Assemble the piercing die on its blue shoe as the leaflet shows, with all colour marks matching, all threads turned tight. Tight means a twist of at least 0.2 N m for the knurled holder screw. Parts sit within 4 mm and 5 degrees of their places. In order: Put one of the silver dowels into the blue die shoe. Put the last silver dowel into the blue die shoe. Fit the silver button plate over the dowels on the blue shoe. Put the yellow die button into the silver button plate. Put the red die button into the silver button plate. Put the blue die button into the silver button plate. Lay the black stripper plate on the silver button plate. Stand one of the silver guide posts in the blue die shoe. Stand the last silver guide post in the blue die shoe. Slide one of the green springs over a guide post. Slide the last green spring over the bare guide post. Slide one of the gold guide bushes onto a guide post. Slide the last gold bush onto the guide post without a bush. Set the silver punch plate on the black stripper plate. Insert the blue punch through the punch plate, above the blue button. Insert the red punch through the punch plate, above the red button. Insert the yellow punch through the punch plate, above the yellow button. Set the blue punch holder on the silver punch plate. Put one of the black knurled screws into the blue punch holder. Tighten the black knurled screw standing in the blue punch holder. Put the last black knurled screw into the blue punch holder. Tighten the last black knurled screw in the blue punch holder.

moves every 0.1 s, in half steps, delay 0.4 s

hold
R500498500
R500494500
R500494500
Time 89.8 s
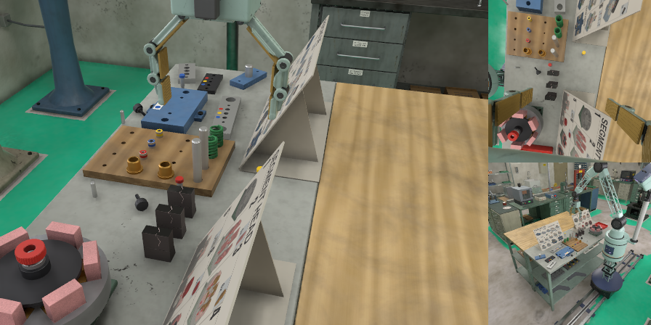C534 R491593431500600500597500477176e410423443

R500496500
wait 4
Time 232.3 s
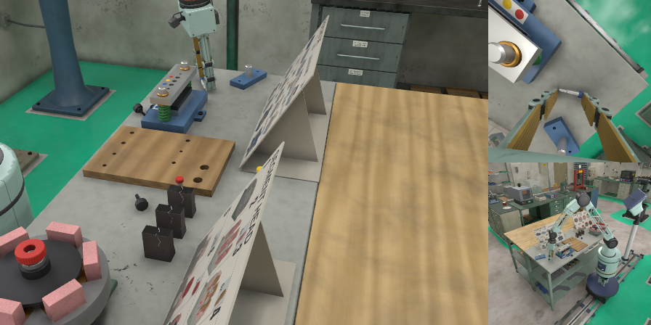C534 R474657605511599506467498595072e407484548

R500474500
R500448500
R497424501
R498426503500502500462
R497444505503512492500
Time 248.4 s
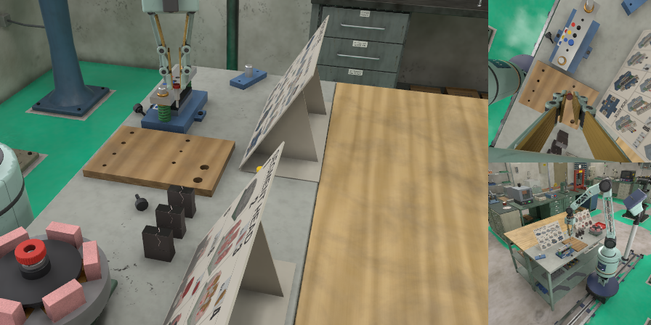C534 R462616516501600497599499512016e372458494

R487494608
R489498601
R489512582
R492526559
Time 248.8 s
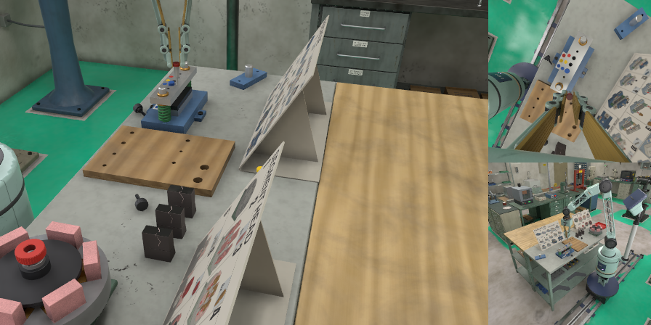C534 R460612538501600497599499512016e372458500

R496532533
R499526513
R501516503
hold
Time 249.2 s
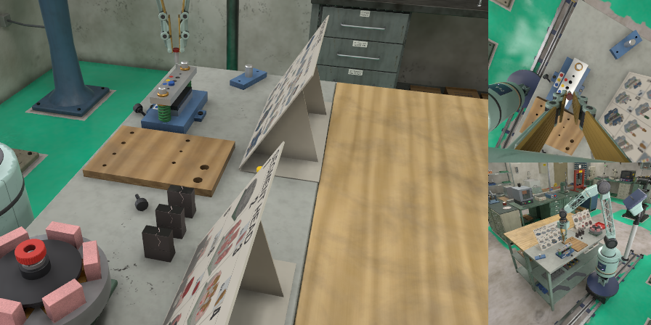C534 R457612558501600497599500512016e374460508

hold
R500500500
R500502500
R500510500
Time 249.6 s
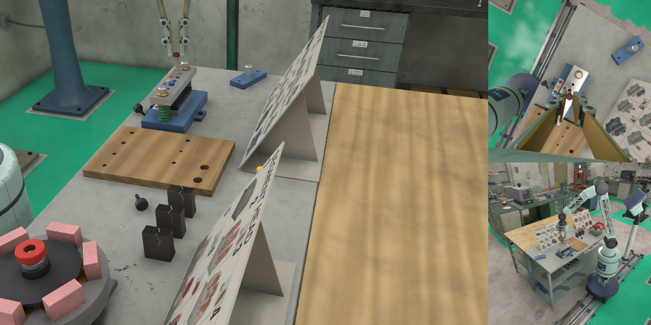C534 R457617563500600500599500512016e378462511

R500516500
R500522500
R500524500
R500530500
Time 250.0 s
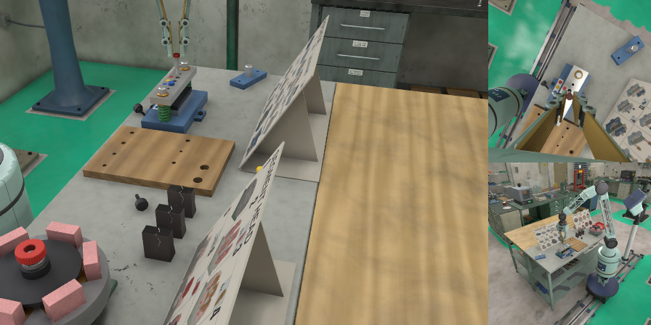C534 R457617563500600500599500512016e378461511

R500534500
R500538500
R500536500
R500530500
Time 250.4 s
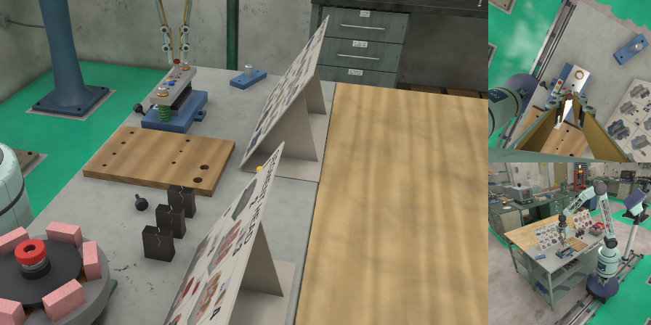C534 R457622563500600500599500512016e380462513

R500524500
hold
R500504500
hold
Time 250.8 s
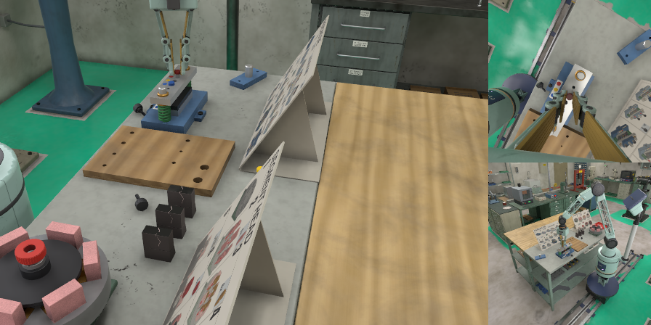C534 R457630563500600500599500512016e384464516

hold
R500500500500500500513
hold
hold
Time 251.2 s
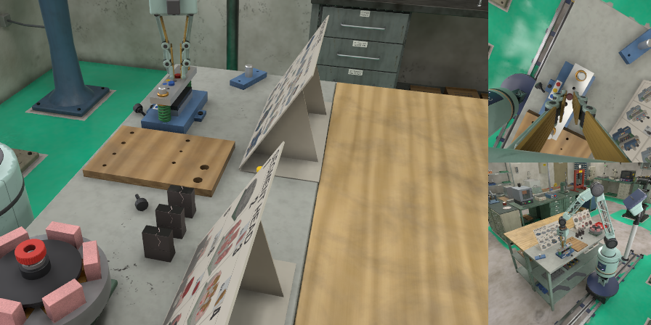C534 R457633563500600500599500512016e386465517

hold
hold
hold
R500476500
R502452497500500500506
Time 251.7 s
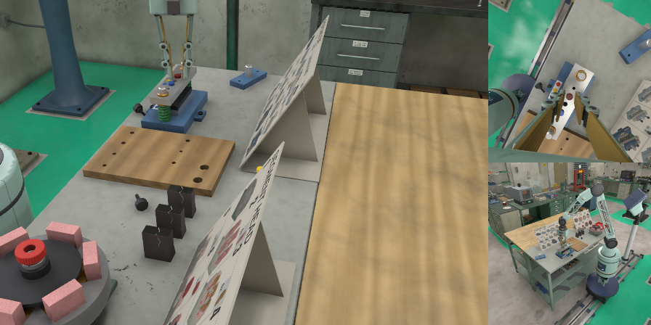C534 R457632563500600500599500512030e386465517

R509442482
R522454464500498500500
R536470438499496502500
R549486417499496502500
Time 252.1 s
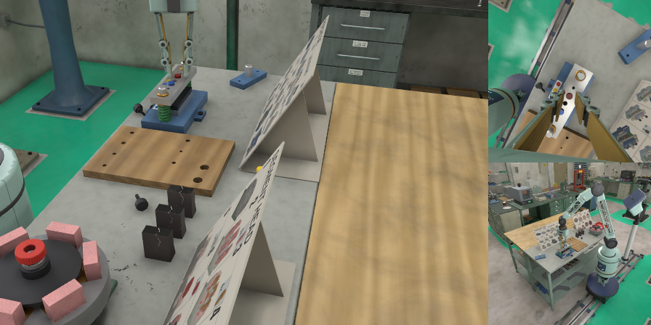C534 R457629563500600500599500512030e385465516

R558496407499496502500
R559496402498494499500
R559496402497494498500
R559498402
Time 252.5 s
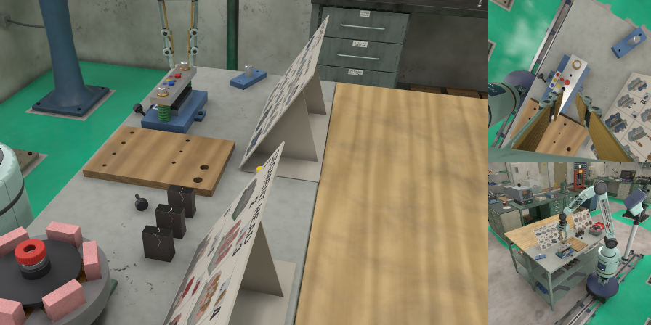C534 R462621553500600501599500514036e381462509

R557498404494496499500
R557498404494494499500
R557496404495494497500
R559496402497496498500
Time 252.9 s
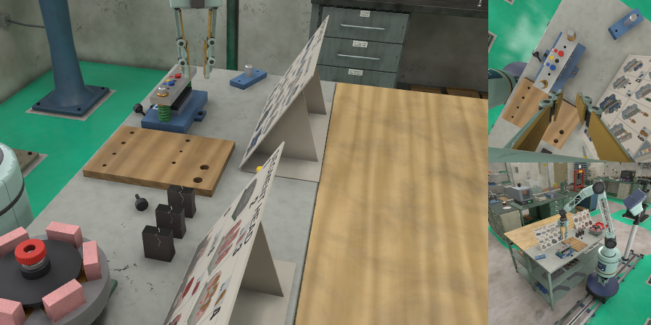C534 R474619533499600502598501518036e386463502

R557498401497496498500
R560498403495496497500
R557498404495494497500
R557496404
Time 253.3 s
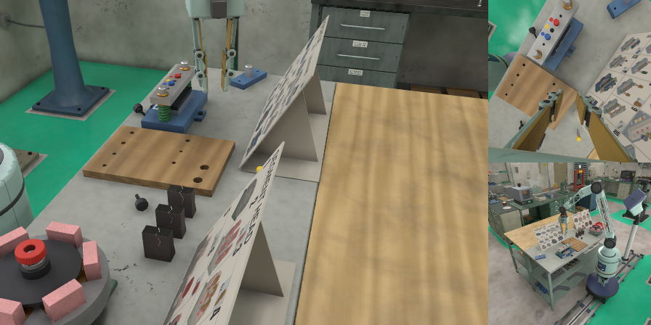C534 R486619513499600502598501522036e392464495

R559498402495496497500
R557498404495494497500
R551506414496494500500
R544516429496496500500
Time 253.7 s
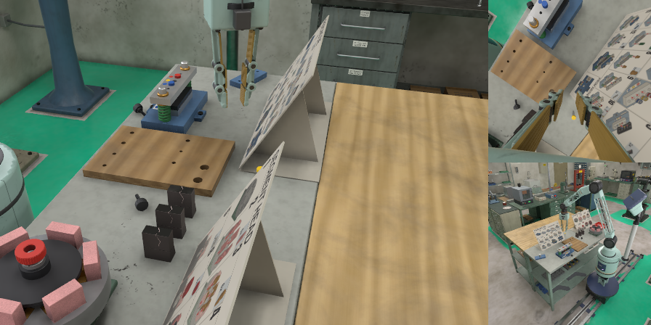C534 R498618493499600502597500525036e400467488

R529542454
R513566475
R505582492
R501578498
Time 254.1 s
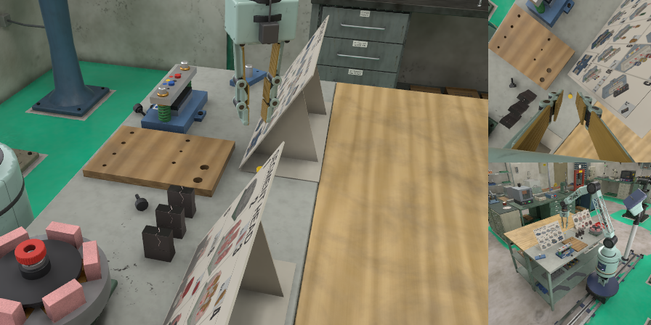C534 R510618474499600502596501529036e409471480

R499560502
R499538502
R499518502499500497500
hold
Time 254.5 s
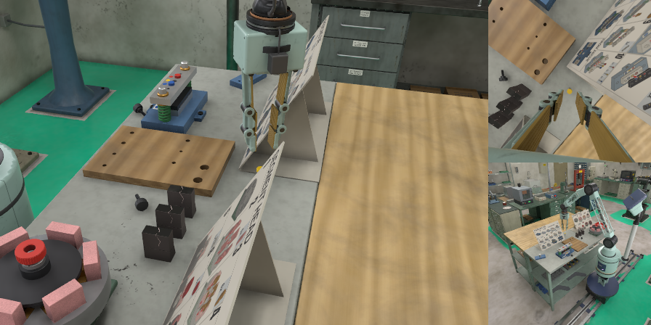C534 R512631469498600501596501529036e418476477

hold
hold
R501516498
R499532497
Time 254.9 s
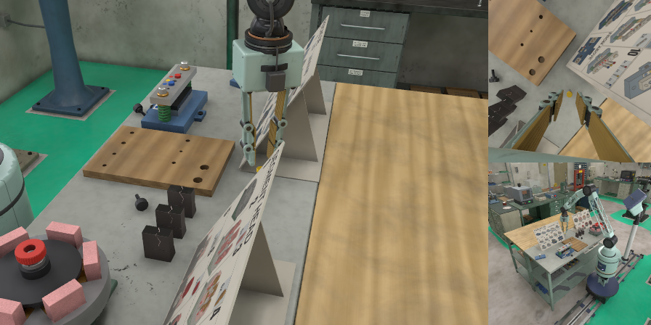C534 R512639469499600500596501529036e422479477

R501538498
R500526500
hold
R498504499
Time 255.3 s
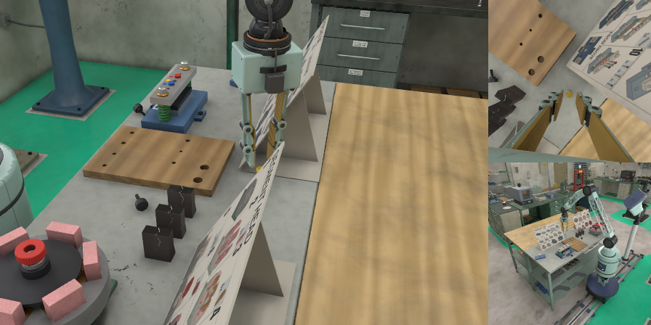C534 R512641469500600500596500529036e423479477

hold
R500502500500500500464
hold
hold
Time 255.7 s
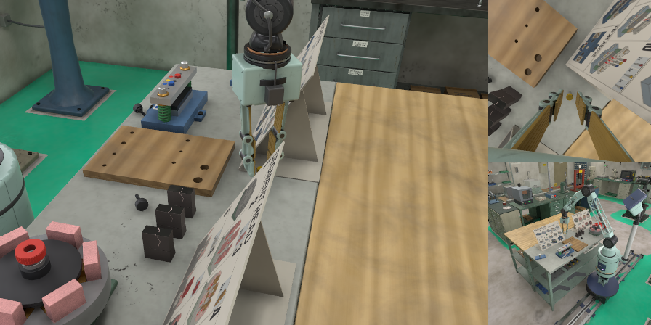C534 R512646469500600500596500529036e426481476

hold
hold
hold
hold
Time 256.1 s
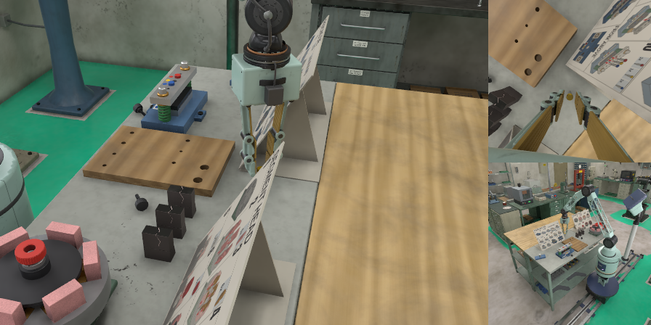C534 R512646469500600500596500529024e426481476

hold
R500476500
R500450500
R499424502
R501418503
R494422510
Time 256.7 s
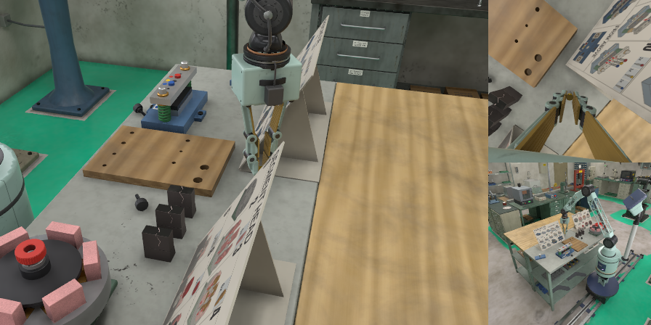C534 R512646469500600500596500529017e426481476

R486434522
R469456546499508502500
R455472569499514502500
R445486584500516500500
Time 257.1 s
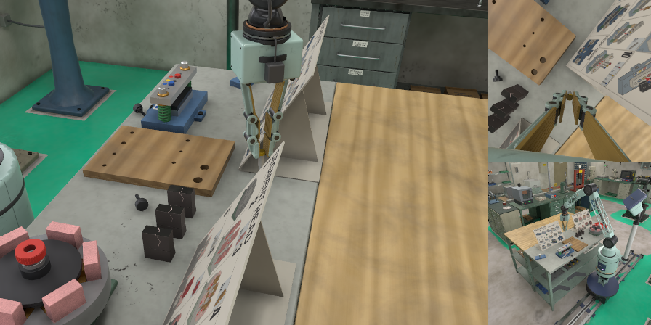C534 R512632469501600500596500529017e418476477

R440486590502516501500
R438486591503516502500
R438488591504514505500
R441488591504514505500
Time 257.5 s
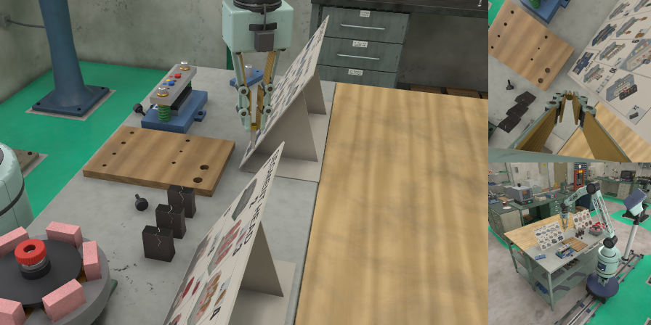C534 R506622478501600499597500524017e408471482

R441488591505516503500
R438486591503516502500
R441488591503516502500
R441488591504516505500
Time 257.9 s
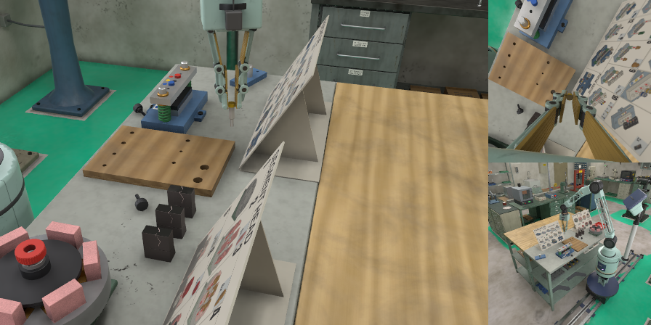C534 R494619497501600498599499513017e397466490

R441488591505514503500
R438488591505514503500
R438486591505516503500
R441488591504516505500
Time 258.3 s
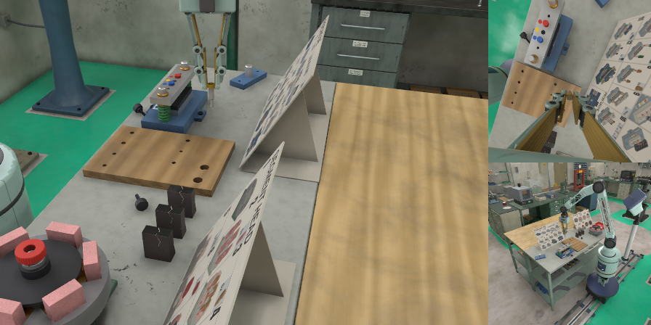C534 R481616516502600498600498501017e387462496

R443488587504514505500
R452492574505514503500
R461496558505512503500
R471510546505508503500
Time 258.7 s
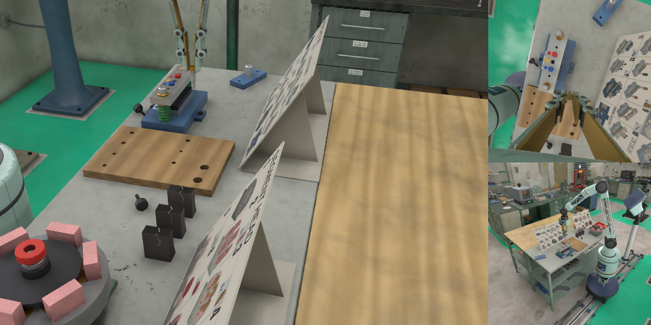C534 R469614535502600498599498490017e378460501

R478522536
R487530520503502502500
R495526508
R499516502
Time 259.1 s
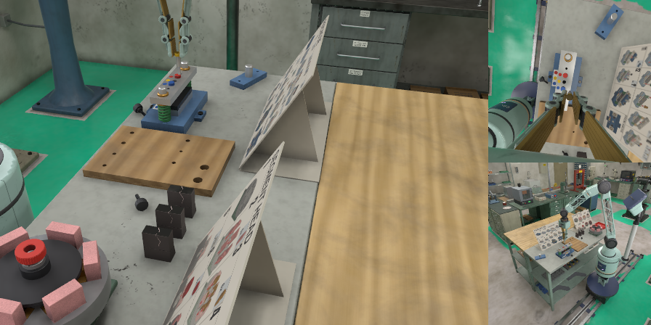C534 R458612551502600498598498480017e373459505

hold
hold
hold
R502508501
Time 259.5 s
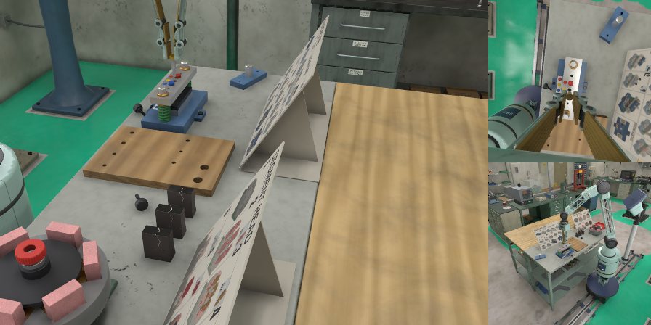C534 R455617556500600499597500478017e375460508

R502518501
R502524501
R500524500
R500528500
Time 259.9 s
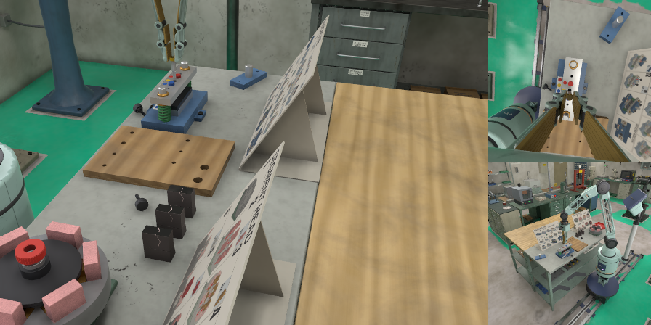C534 R455617556500600500597500478017e375460508

R500534500
R500536500
R500536500
R500530500
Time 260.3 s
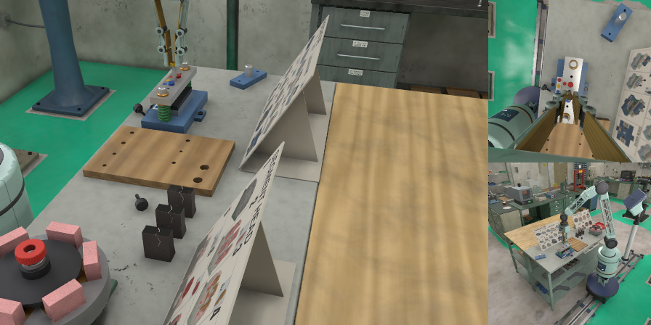C534 R455622556500600500597500478017e378461510

R500524500
R500512500
hold
hold
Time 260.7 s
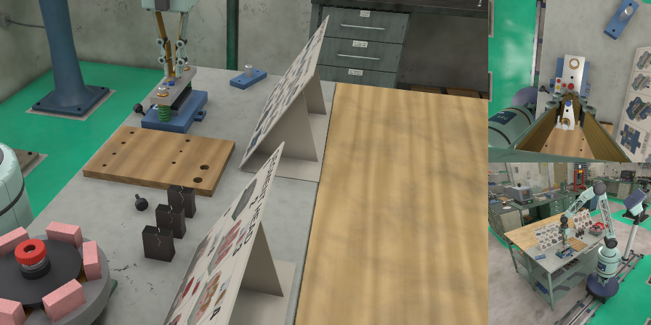C534 R455629556500600500597500478017e382463512

hold
R500500500500500500513
hold
hold
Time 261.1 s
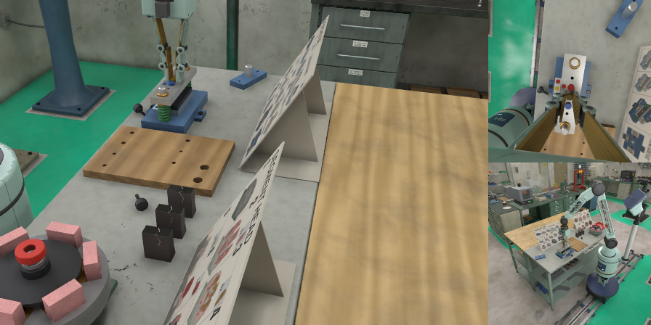C534 R455633556500600500597500478017e384464513

hold
hold
hold
R500476500
R503452502500500500540
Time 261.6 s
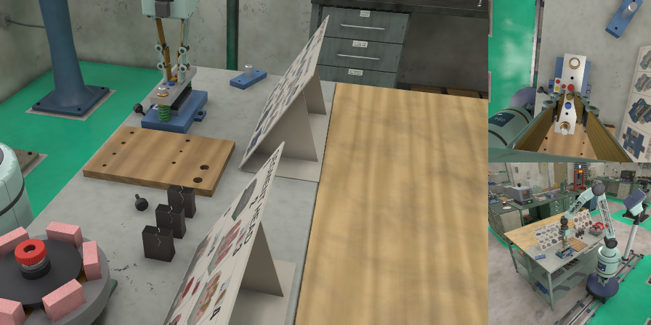C534 R455632556500600500597500478030e384464513

R514442516500504500540
R530452535499506502540
R549470557499510502540
R563484572499514502532
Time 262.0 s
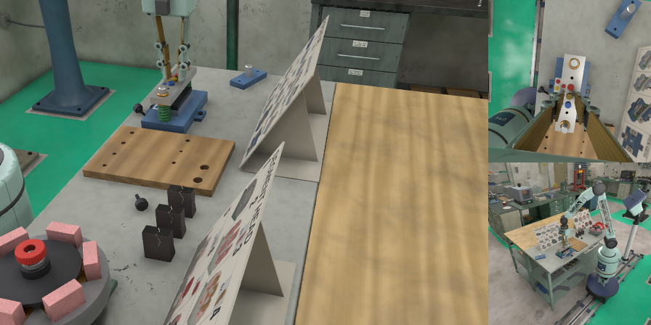C534 R455629556500600500597500478030e383463513

R571498579500516500500
R564502575500514500500
R549506557503512499500
R539512543504508498500
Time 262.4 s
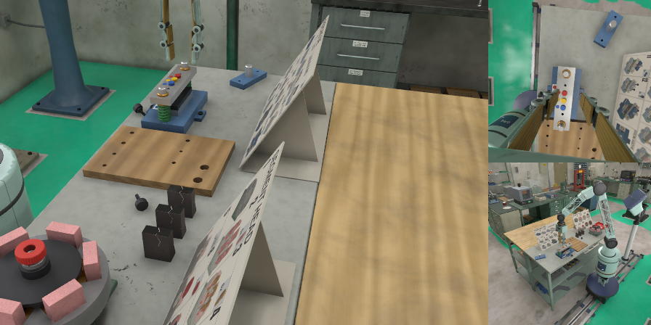C534 R463620565500600500596500472066e382463513

R540518549504510498500
R554528564502512497500
R567538575501514498500
R567538577502516497500
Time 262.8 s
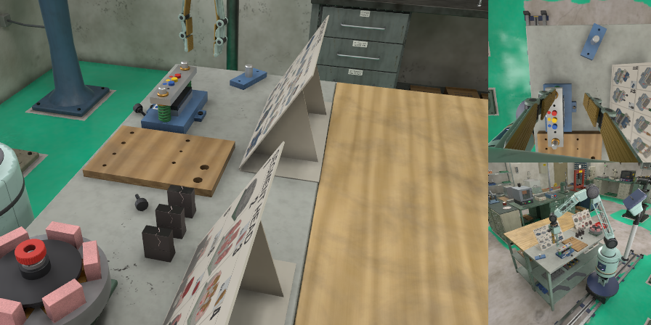C534 R475621579499600499593501462076e395471525

R570540581502516497500
R570540581502516497500
R569540578504514498500
R562536571505514496500
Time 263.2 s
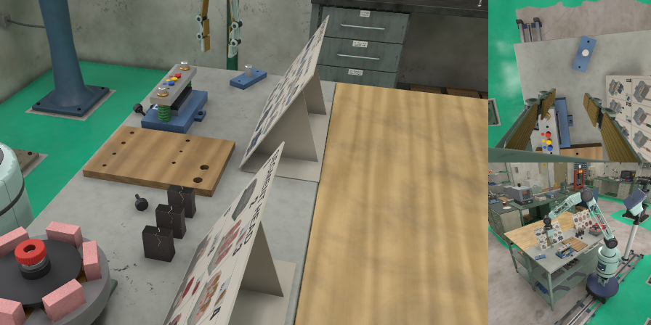C534 R486626592499600499589501454076e404477533

R549528557503512495500
R534522540503508495500
R521520523505504496500
R513520513
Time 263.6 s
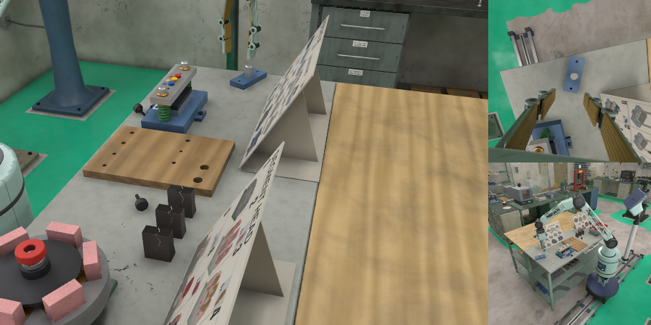C534 R500634608498600498583501445076e418491546

hold
R502504501
R498500499501500498500
hold
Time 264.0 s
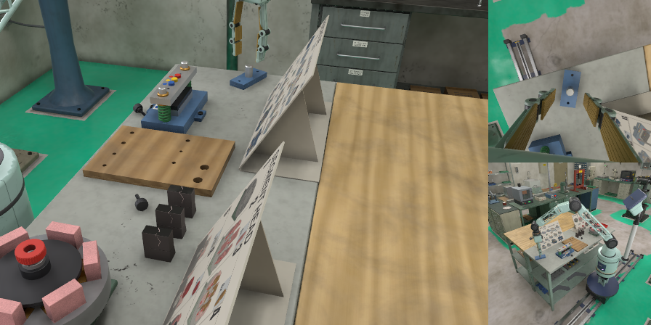C534 R507639616499600499580500440076e425499553

R500502500
R501516498
R501532498
R500546500
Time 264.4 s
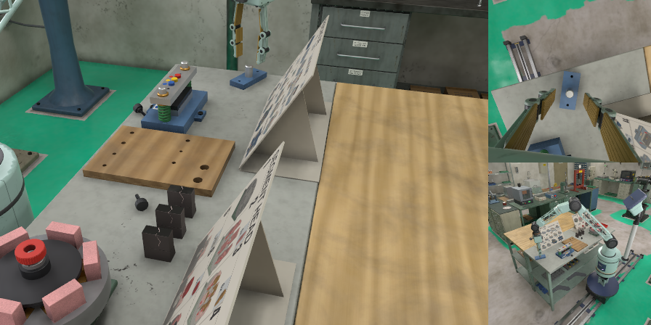C534 R507640616500600500580500440076e425499553

R500552500
R500554500
R500550500
R500538500
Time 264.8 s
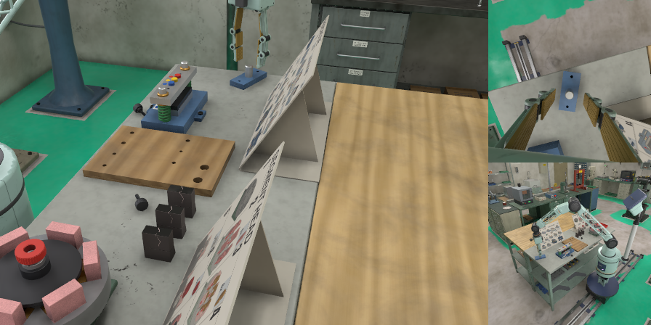C534 R507644616500600500580500440076e426500553

R500526500
R498510499
hold
hold
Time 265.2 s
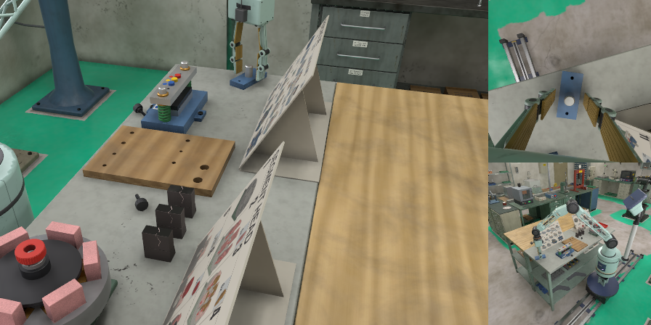C534 R507655616499600500580500440076e429505556

R500500500500500500468
hold
hold
hold
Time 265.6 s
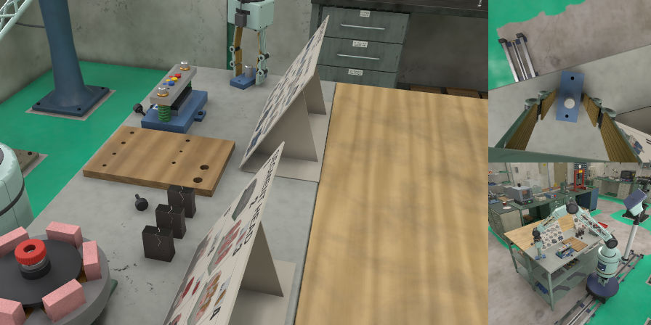C534 R507657616500600500580500440076e430506557

hold
hold
hold
hold
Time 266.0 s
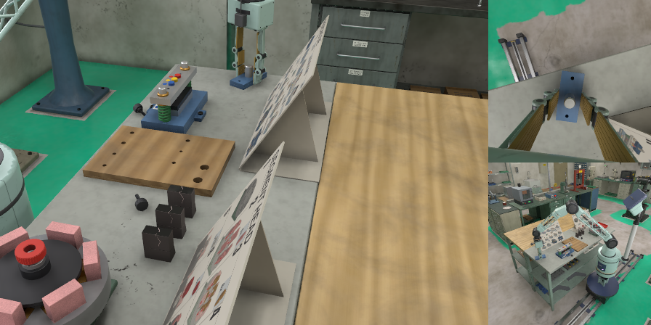C534 R507658616500600500580500440055e430506557

R498476496
R490450489
R474426470501496498500
R458414450501490498500
R446416436500486500500
R441420432498486503500
R439428431497486505500
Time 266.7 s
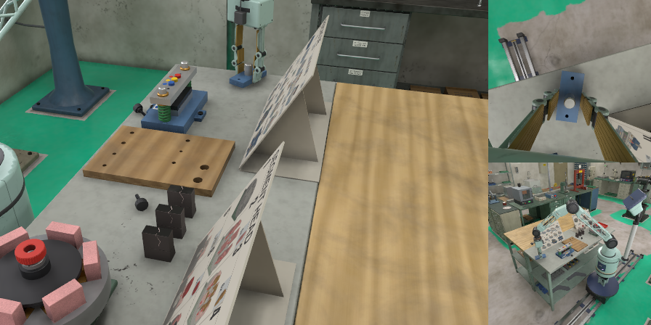C534 R506654615499600500580500440055e429503555

R439428431497486505500
R438428429496486502500
R438434426496486502500
R433444423498486503500
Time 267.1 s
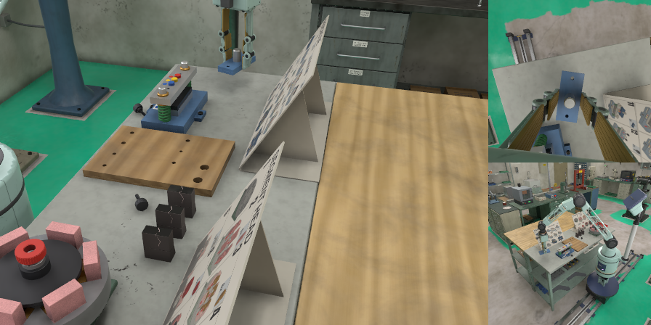C534 R496638603502600501585499448055e416488543

R430456419498484503500
R427468417498484503500
R428480415496484502500
R428490415495484504500
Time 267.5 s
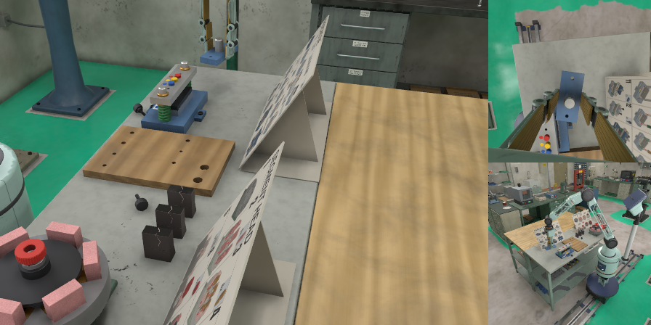C534 R483625588501600501590499457055e401475530

R431496422495484504500
R446512438495488504500
R464528459496492502500
R482534479
